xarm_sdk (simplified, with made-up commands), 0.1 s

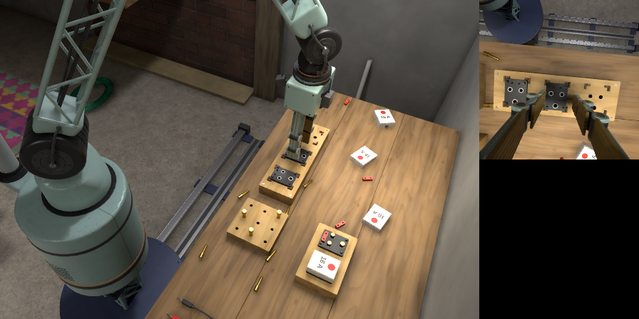R 433 -471 82, 1 1 -100, 100 -2 1, 60. Base. Camera -319 -694 886, 58 32 -75, 49 -87 0
arm.set_servo_cartesian([432.6, -470.9, 81.6, 179.7, -0.3, 88.6])
arm.set_gripper_position(291)
base.move(0.0, 0.0, 0.0)

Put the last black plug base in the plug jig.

arm.set_servo_cartesian([465.6, -466.2, 98.6, 179.7, -0.3, 77.0])
arm.set_gripper_position(330)
base.move(0.1, 0.0, 0.0)
